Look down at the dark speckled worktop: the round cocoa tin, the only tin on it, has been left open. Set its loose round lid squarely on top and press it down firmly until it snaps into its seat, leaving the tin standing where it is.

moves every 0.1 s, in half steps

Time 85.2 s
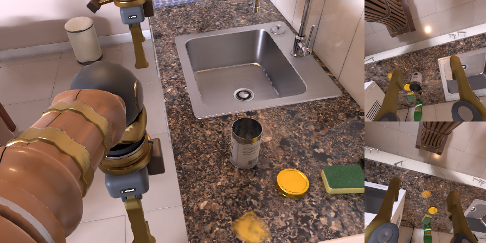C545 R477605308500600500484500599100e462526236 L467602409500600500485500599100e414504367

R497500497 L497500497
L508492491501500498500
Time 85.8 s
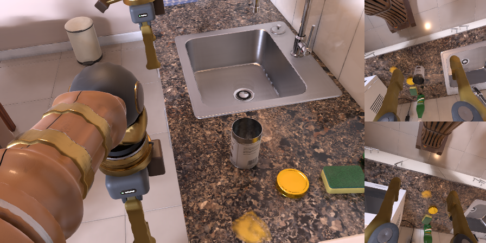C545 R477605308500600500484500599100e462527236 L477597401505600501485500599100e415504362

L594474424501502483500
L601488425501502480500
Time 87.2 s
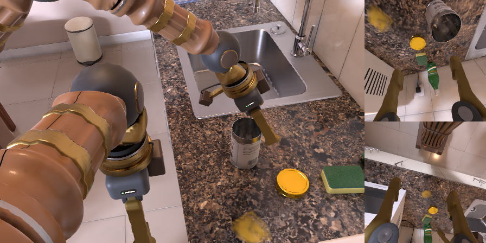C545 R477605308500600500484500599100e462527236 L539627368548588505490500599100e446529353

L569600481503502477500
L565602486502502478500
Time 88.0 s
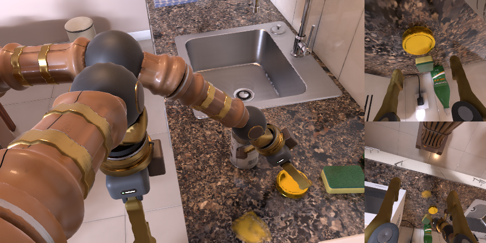C545 R477605308500600500484500599100e462527236 L561660363562578505491500600100e462568354

L500518503
hold
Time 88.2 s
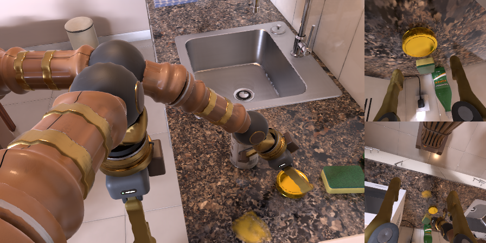C545 R477605308500600500484500599100e462527236 L561662363562578505491500600100e462572353

hold
hold
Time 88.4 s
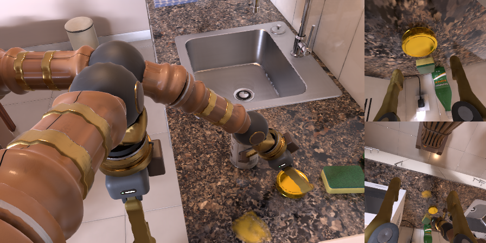C545 R477605308500600500484500599100e462527236 L561662363562578506491500600100e462572353

hold
hold
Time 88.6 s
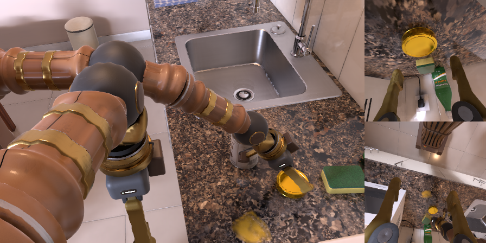C545 R477605308500600500484500599100e462527236 L561662363562578506491500600100e462572353

L485494509
hold
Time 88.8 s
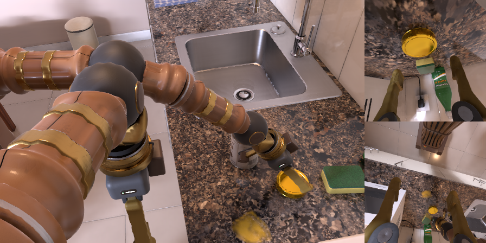C545 R477605308500600500484500599100e462527236 L561662363562578506491500600100e462572353

hold
hold
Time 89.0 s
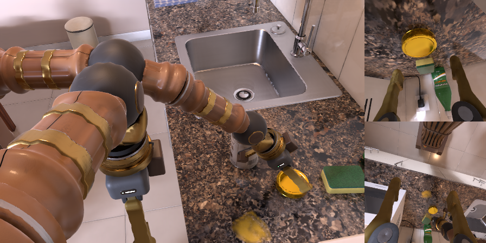C545 R477605308500600500484500599100e462527236 L561662363562578506491500600100e462571354

L489496507
L489510507
